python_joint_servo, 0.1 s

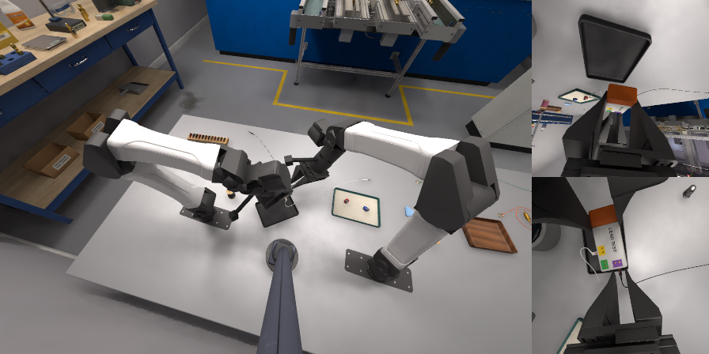R joints 45 14 103 59 64 93, 223 27 95, -26 35 -90, 73 68 6, 17. L joints 77 -28 137 41 112 24, 157 85 89, 47 -37 -80, 71 70 9, 40. Camera -94 21 631, 50 16 -85, 31 -95 0
right.servo_j([0.793, 0.245, 1.799, 1.023, 1.126, 1.616])
right.gripper.move(0.017)
left.servo_j([1.344, -0.494, 2.389, 0.721, 1.950, 0.424])
left.gripper.move(0.040)

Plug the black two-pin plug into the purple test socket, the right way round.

right.gripper.move(0.019)
left.servo_j([1.344, -0.494, 2.389, 0.720, 1.950, 0.423])
left.gripper.move(0.030)
